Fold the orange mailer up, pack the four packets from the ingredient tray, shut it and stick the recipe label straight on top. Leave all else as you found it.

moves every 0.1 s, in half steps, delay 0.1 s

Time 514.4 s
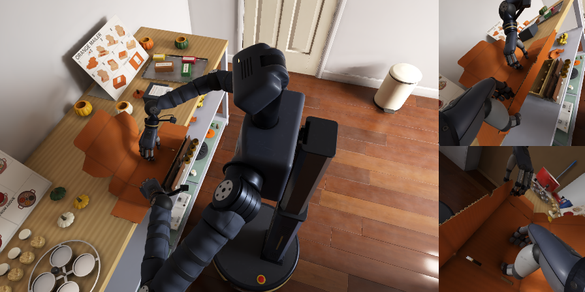C554 R413772436499600500471500404051t516515624i521580625m504581625r488582622l472584609e488710491 L423766381486597521554525420045t515481624i521422625m504419625r488417622l473416609e449705274

L494504492500504500500
L490504491500504500500
L488502492500504500500
L487502496
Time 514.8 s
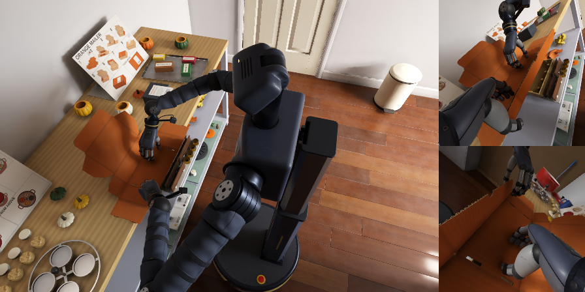C554 R413772436499600500471500404051t516515624i521580625m504581625r488582622l472584609e488710491 L422766379487597521552525418055t515488624i521419625m504418625r488417622l473416609e450704272

L485502500498502499500
L478496504498504499500
L468490509499508498500
L465488519493518496500
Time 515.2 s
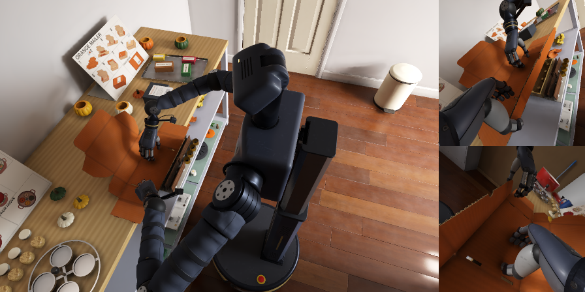C554 R413772436499600500471500404051t516515624i521580625m504581625r488582622l472584609e488710491 L418766379488597521549524417055t515488624i521419625m504418625r488417622l473416609e449702273

L466486531489530495500
L471484541489538495500e429422562
L479484548490540497500t499498501e433418572
L489486551494538498500e447434572
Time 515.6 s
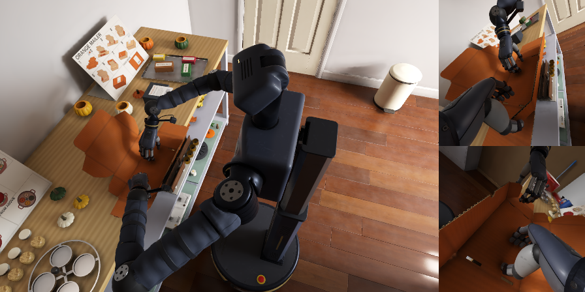C554 R413772436499600500471500404051t516515624i521580625m504581625r488582622l472584609e488711491 L412762386495599516529517406057t515491624i521419625m504418625r488418622l473416609e437690282

L499490552496538499500t499496500e465474561
L510494551501532498500
L523498549504524495500t500496500
L531500543506518493500
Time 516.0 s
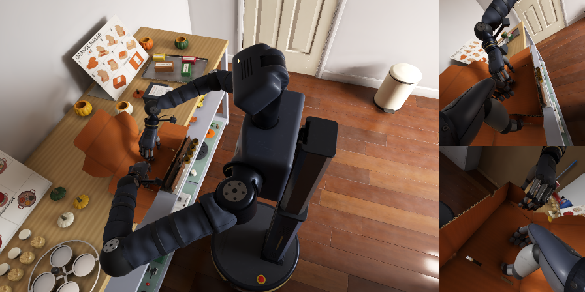C554 R413772436499600500471500404051t516515624i521580625m504581625r488582622l472584609e488710491 L413760397500599515504515401056t514489624i521419625m504418625r488418622l473416609e428683295

L535506538505516491500t500497500
L536510527503516489500t501497500
L537514517503516489500
L533516510503514489500
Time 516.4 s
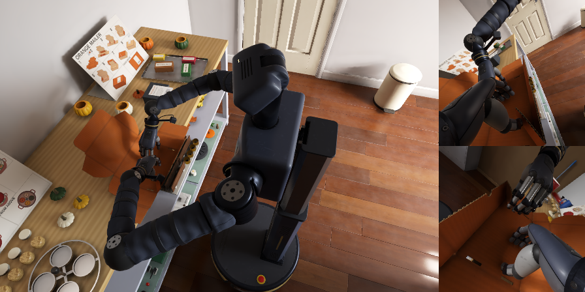C554 R413772436499600500471500404051t516515624i521580625m504581625r488582622l472584609e488710491 L422761404509598518492519402054t514487625i521419625m504418625r488418622l473416609e427690299

L529514507503510490500
L513506504500506494500
L494496505499504498500
L471474500496502499500t502500499
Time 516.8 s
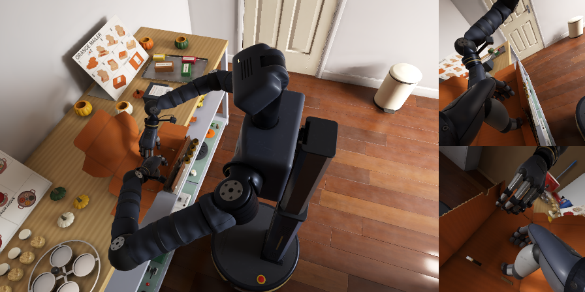C554 R413772436499600500471500404051t516515624i521580625m504581625r488582622l472584609e488711491 L427763405516597518486520403053t514486625i521419625m504418625r488418622l473416609e428695300

L452452494494500500500e491466503
L441442480t501502500e495462490
L442446464499500502500t500502500
L438460456504500514500t499502500
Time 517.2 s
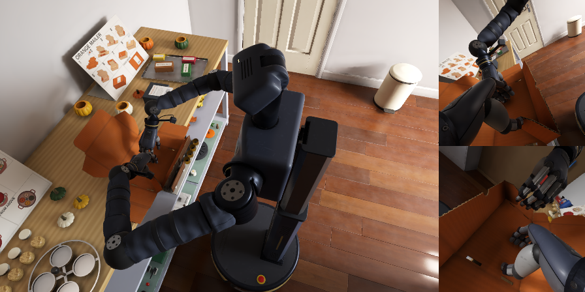C554 R413772436499600500471500404051t516515624i521580625m504581625r488582622l472584609e488711491 L417752401515598516485518403054t516487624i521419625m504418625r488418622l473416609e427689300

L435476460509502526500
L456490474507502519500
L481498492502500507500
hold
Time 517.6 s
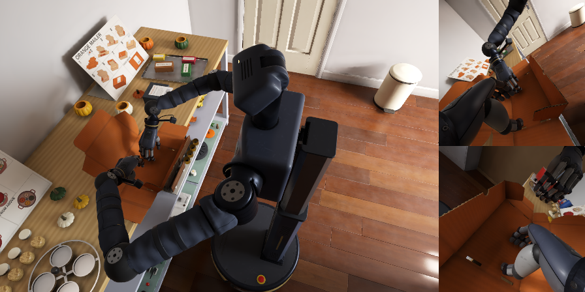C554 R413772436499600500471500404051t516515624i521580625m504581625r488582622l472584609e488711491 L406747394503598520482520404055t515489624i521419625m504418625r488418622l473416609e430688293

hold
hold
L498502501
L487500496502500507500
L459498484510500524500
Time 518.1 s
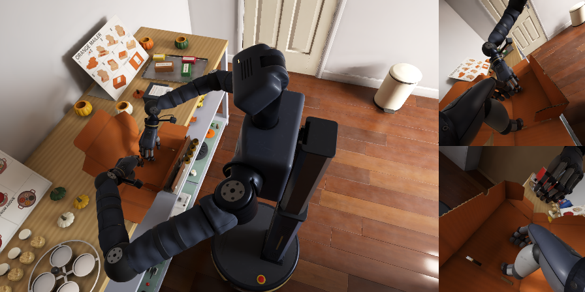C554 R413772436499600500471500404051t516515624i521580625m504581625r488582622l472584609e488711491 L406747394502598520482520404055t515489624i521419625m504418625r488418622l473416609e430688292

L439498473514500536500
L435500472516498536500e519514470
L436512477521498534500e522530475
L437526481526498531500
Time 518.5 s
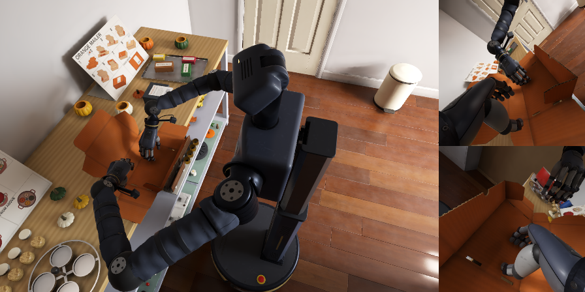C554 R413772436499600500471500404051t516515624i521580625m504581625r488582622l472584609e488711491 L394746389480594529478524406055t515489624i521419625m504418625r488418622l473416609e434690287

L441542482529496528500
L444552483530496524500
L449558489527496521500
L457560497522498517500
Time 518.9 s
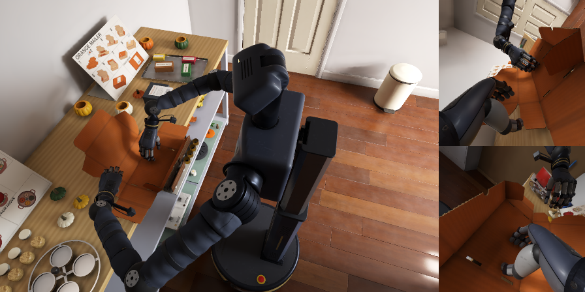C554 R413772436499600500471500404051t516515624i521580625m504581625r488582622l472584609e488710491 L380754385461579547473539412055t515489624i521419625m504418625r488418622l473416609e441706285

L468554509517500513500
L482540524510500507500
L497522532
L511504534
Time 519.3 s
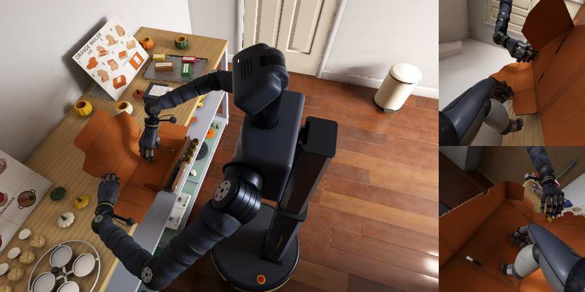C554 R413772436499600500471500404051t516515624i521580625m504581625r488582622l472584609e488710491 L373764387453568557469548418055t515489624i521419625m504418625r488418622l473416609e445722294

L521488527493498496500
L532476518482494490500
L539470516477492485500t501496501
L541472523476492482500
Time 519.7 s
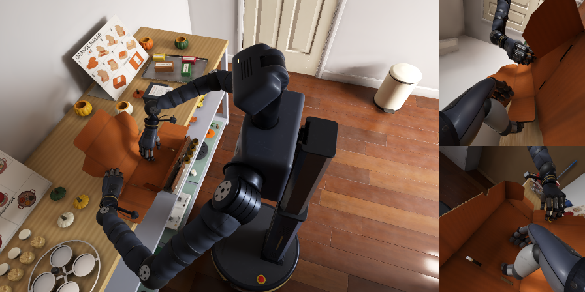C554 R413772436499600500471500404051t516514624i521580625m504581625r488582622l472584609e488710491 L378763392454573551473544414059t514492624i521419625m504418625r488418622l473416609e443717292

L536480532474494482500t501495501
L532486539472494481500t501495500
L527490544475492480500t501496500
L516494544480492482500
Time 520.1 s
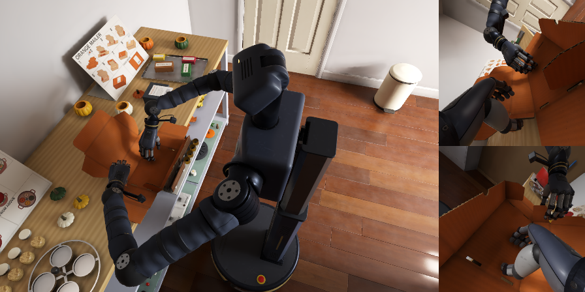C554 R413772436499600500471500404051t516514624i521580625m504581625r488582622l472584609e488710491 L387758398463586534482529406055t515488625i521419625m504418625r488418622l473416609e431695293

L508496548488492484500t501498500
R505522504 L500500550497486489500t501498500
L491504552505484491500
L483510549509486492500
